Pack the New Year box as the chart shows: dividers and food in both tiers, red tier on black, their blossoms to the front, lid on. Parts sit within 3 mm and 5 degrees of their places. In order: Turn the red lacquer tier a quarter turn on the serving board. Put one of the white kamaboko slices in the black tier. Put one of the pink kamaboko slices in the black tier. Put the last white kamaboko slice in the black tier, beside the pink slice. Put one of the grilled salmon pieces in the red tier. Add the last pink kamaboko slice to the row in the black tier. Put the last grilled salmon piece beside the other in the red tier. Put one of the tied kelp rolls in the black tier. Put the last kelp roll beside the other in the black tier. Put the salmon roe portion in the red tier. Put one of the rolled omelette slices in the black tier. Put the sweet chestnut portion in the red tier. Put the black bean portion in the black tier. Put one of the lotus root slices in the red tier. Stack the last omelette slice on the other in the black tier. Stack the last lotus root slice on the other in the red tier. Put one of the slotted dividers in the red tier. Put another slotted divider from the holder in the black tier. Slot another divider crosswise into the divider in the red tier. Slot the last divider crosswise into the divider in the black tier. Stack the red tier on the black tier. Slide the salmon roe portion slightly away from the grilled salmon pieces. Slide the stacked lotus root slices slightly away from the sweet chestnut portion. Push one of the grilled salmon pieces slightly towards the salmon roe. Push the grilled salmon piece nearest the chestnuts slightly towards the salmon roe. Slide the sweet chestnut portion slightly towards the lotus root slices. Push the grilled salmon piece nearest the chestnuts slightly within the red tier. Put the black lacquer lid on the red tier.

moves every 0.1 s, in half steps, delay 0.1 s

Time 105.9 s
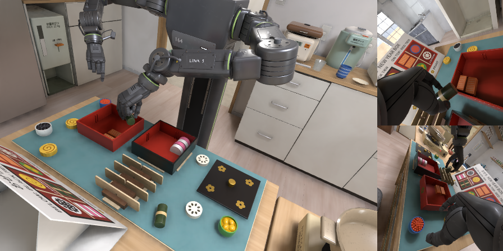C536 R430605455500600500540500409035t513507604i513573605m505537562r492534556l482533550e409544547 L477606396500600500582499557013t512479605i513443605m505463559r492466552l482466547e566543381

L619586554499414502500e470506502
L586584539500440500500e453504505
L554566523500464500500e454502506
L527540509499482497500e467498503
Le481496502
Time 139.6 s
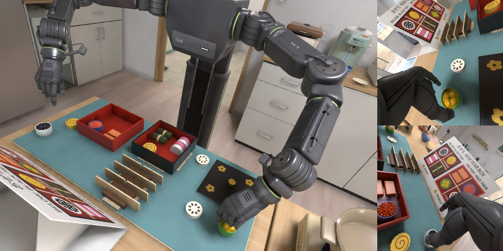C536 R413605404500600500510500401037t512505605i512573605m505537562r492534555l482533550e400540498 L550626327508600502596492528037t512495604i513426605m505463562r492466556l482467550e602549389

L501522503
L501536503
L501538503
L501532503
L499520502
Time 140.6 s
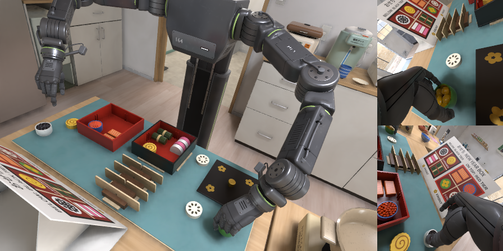C536 R413605404500600500510500401037t512505605i512573605m505537562r492534555l482533550e400540498 L551634327508600502596492528037t512495604i513426605m505463562r492466556l482467550e599554389

hold
Lt500495500i500504500
hold
Lt500495500i500504500
Lt500496500i500505500
Lt500496500
Lt500501500i500501500
Lt500497500i500503500m500500499r500500499
Lm500500498r500500498l501500498
L499496502t500495500i500504500m500500497r500500497
L501494503
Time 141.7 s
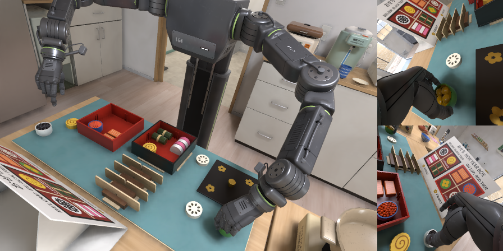C536 R413605404500600500510500401037t512505605i512573605m505537562r492534555l482533550e400540498 L550634327508600502596492528029t513490605i513432606m505463561r492466554l482467548e599554389

L493486510m500500498l500499499
L479478523r500499499
L454460551m500500499
L423438582e527442505
L397422609e520424501
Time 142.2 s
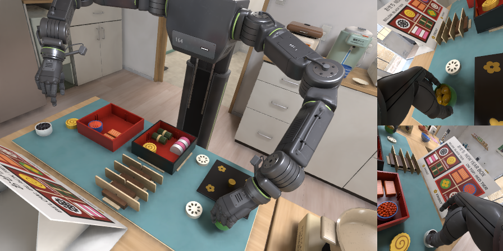C536 R413605404500600500510500401037t512505605i512573605m505537562r492534555l482533550e400540498 L544628333508600502596491528029t512489605i512432606m505463559r492465552l482466547e603549390

L379412627500500500500e506422496
L372420637
L370436640e473458486
L370458640e453480478
L370478640502498501500e430492471
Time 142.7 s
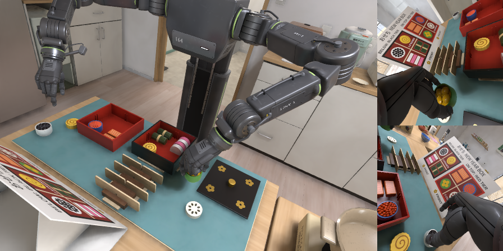C536 R413605404500600500510500401037t512505605i512573605m505537562r492534555l482533550e400540498 L519614359509600502596491528029t512489605i512432606m505463559r492465552l482466547e601536388

L369490640
L370496640
L370498640
L371498639e366522477
L371500639
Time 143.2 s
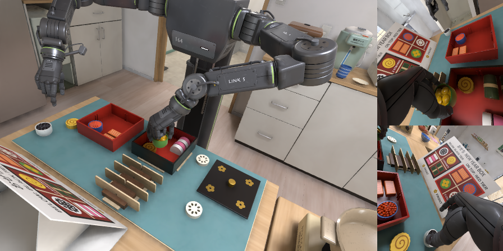C536 R413605404500600500510500401037t512505605i512573605m505537562r492534555l482533550e400540498 L493613387509600502595491529029t512489605i512432606m505463559r492465552l482466547e580539382

L371504639
L378512631
L390520619e357542521
L414526593e384536526
L447530560
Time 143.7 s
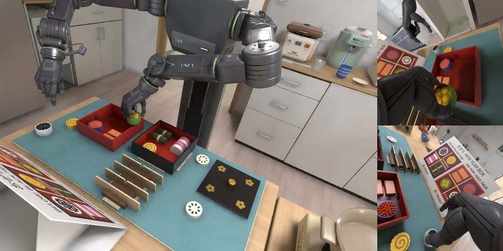C536 R413605404500600500510500401037t512505605i512573605m505537562r492534555l482533550e400540498 L468616413509600502595491529029t512489605i512432606m505463559r492465552l482466547e550546384

L475528532
L492522512
L501514503
L502506501500500500500
hold
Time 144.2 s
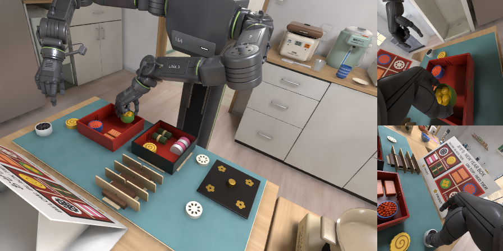C536 R413605404500600500510500401037t512505605i512573605m505537562r492534555l482533550e400540498 L465620417509600503595491529029t512489605i512432606m505463559r492465552l482466547e545549386

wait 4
L503500499
L505500498
hold
L504498500
hold
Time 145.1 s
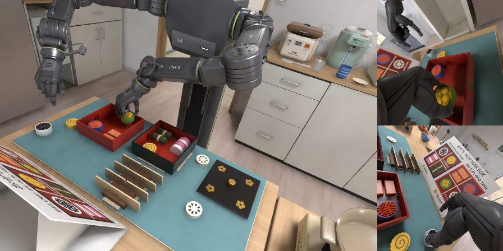C536 R413605404500600500510500401037t512505605i512573605m505537562r492534555l482533550e400540498 L465621416509600503595491529029t512489605i512432606m505463559r492465552l482466547e546550386

hold
L502510501
L504524502499500502500
L504538502
L504544502
L502542501
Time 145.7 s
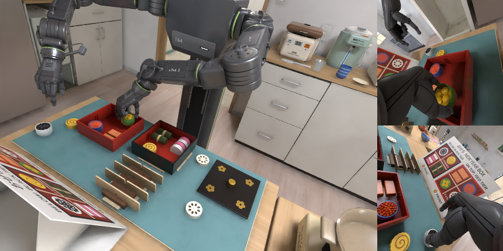C536 R413605404500600500510500401037t512505605i512573605m505537562r492534555l482533550e400540498 L465625416508600502595491529029t512489605i512432606m505463559r492465552l482466547e546553386

L504536502
L503526499
L504516502
hold
L502502501
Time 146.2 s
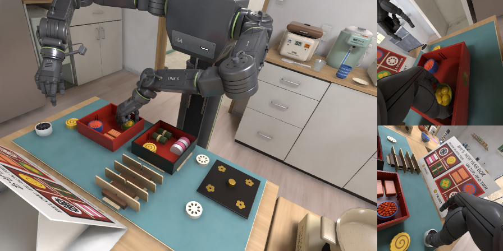C536 R413605404500600500510500401037t512505605i512573605m505537562r492534555l482533550e400540498 L465631416508600502595491529029t512489605i512432606m505463559r492465552l482466547e545557387

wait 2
Lt500497500i501503500
Rt500503500i501496500m500500499r500500499l500500499 Lt500499500i500501500
Rt500499500i501500500m500500501r500499500l500501500 Lt500501500i500499500
Rt501500500l500500501 Lt500501500i500498500
Rt500499500i500502500m500500501r500500501l500500501 Lt500502500i500498500
Lt500503500i500497500
Lt500504500i500497500
Lm500500502r500500501l500500501
Lm500500503r500500502
L502494501l500501502
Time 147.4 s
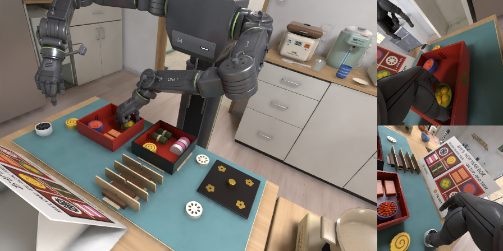C536 R413605404500600500510500401037t513505605i513573605m505536563r492534556l482533550e400540498 L465631416508600502595491529036t512494605i512427606m505464559r492465553l482466548e545557387

L502490501m500500502
L502480501r500500501
L504470500l500500501e501476494
L508450497r500501501e505460489
L515430492
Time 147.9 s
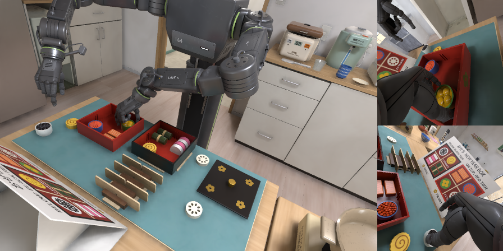C536 R413605404500600500510500401037t513505605i513573605m505536563r492534556l482533550e400540498 L465628416508600502595492529037t512495605i512427606m505464562r492465555l482467550e546554386

L539412473499502502500
L567404451
L602408424499504502500e631422472
L629420406501506503500e662424486
L643444395501506503500
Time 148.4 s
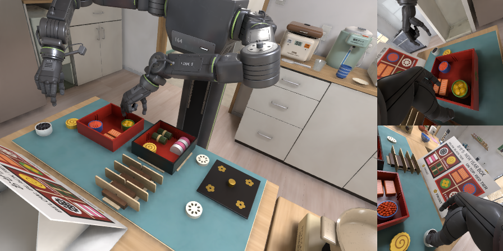C536 R413605404500600500510500401037t513505605i513573605m505536563r492534556l482533550e400541498 L476611407507600501596493528037t512495605i513427606m505464562r492466555l482467550e564540381

L646464393501506503500
L649482392499506502500
R500502500 L649492392499506502500e662482548
R488518496500502500500 L650498390499506502500e644488557
R473540491500504500500 L648500389500506504500e631496564
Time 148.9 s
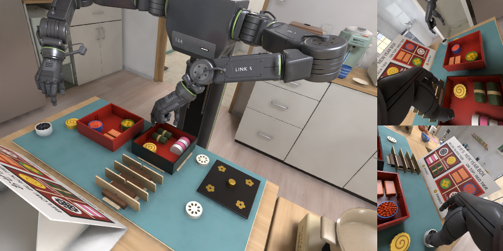C536 R413605404500600500510500401037t513505605i513573605m505536563r492534556l482533550e400541498 L506605386505600501597495523037t512495605i513427606m505464562r492466555l482467550e600534388

R446576482500508500500 L648500389498506504500e610506565
R428604474500512500500 L648500389498506504500e595512564
R425604475499512502500 L648500389499506502500
R439584483499510502500 L648498389501506503500
R462550490 L645498392501506503500
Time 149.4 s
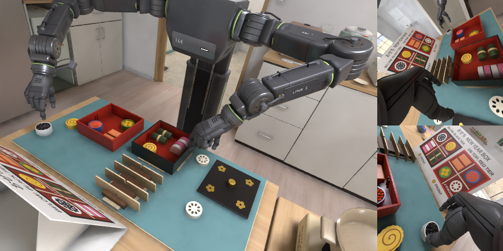C536 R401622400501600501505501400037t513505605i513573605m505536563r492534556l482533551e402549491 L535605363502600500598498519037t512495605i513427606m505464562r492466555l482467550e620537401

L638498400498504504500
L613498418498504504500
L581500442
L546500467
hold
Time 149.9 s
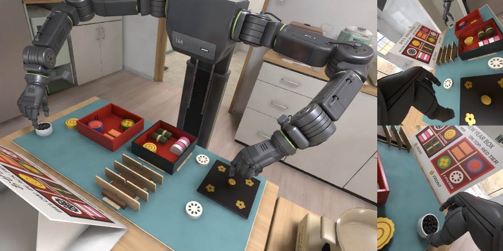C536 R398626399500600500503500400037t513505605i513573605m505536563r492534556l482533551e403551489 L558605345499600501599501516037t512495605i513427606m505464562r492466555l482467550e623539404

hold
L502498501
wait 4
L498498504
hold
hold
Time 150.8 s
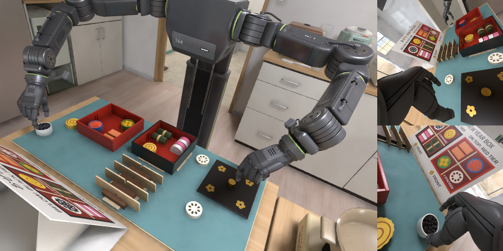C536 R398626399500600500503500400037t513505605i513573605m505536563r492534556l482533551e403551489 L560605344500600500599500516037t512495605i513427606m505464562r492466555l482467550e623540404

hold
R500510504
R500522504498502499500
R500534504
R499538502
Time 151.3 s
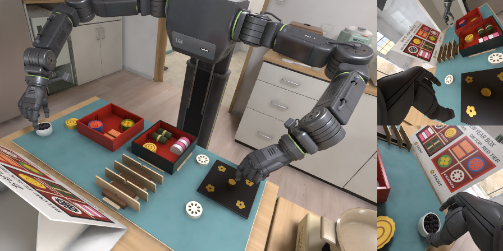C536 R398629399500600500502500400037t513505605i513573605m505536563r492534556l482533551e403553489 L560605344500600500599500516037t512495605i513427606m505464562r492466555l482467550e623540404

R499532502
R499522502
R501510503
hold
hold
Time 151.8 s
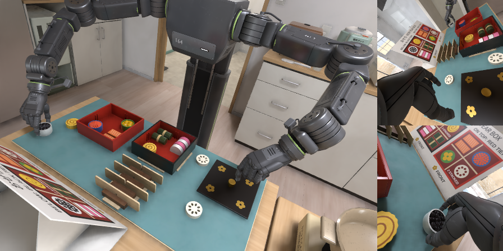C536 R398634399500600500502500400037t513505605i513573605m505536563r492534556l482533551e404556488 L560605344500600500599500516037t512495605i513427606m505464562r492466555l482467550e623540404

hold
Rt500504500i500495500
hold
Rt500504500
Rt500504500i500495500
Rt500504500i500495500
Ri500499500
Ri500497500m500500499r500500499l500500499
Rm500500498r500500498l500500498
Rt500504500i500495500m500500497r500500497
R501494503l501500498
